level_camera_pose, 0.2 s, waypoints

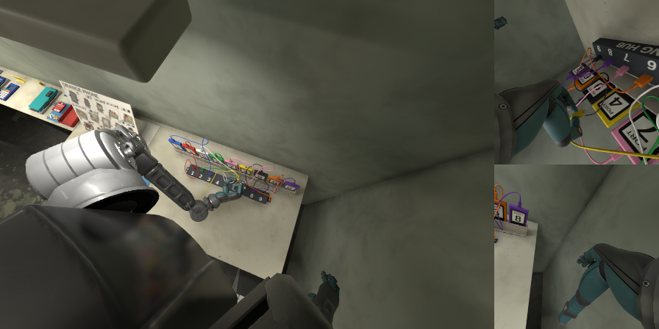R 231 712 -212, -1 100 -1, 80 1 59, 96, tips 15 -12 123, 21 106 124, 4 106 125, -13 107 122. L -38 776 192, 33 10 94, -93 -12 34, 1, tips 15 -35 106, 18 -57 108, 7 -45 62, -10 -44 56. Base. Camera 969, 0 95 31, 100 0 0
R558678197499600499580501559096t500500500i500500500m500500500r500500500 L490694298533510594407488534001t500500500i500500500m500500500r500500500 B500500500

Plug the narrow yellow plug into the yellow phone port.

L497695309533509594407489534000t503485491i503515491
